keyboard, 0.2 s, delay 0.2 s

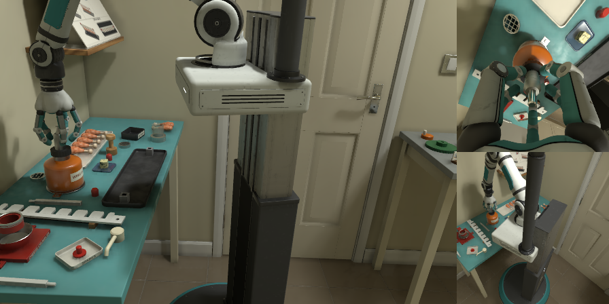R -495 422 1032, 0 100 0, 96 0 -29, 50, tips 0 -32 147, 31 -10 147, 19 26 147, -20 27 147, -32 -10 147. Base. Camera 591, 2 40 92, 100 -5 0

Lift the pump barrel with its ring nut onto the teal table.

> x38 thumb 0 8 -1 index -7 2 -1 middle -4 -6 -1 ring 4 -6 -1 little 7 2 -1
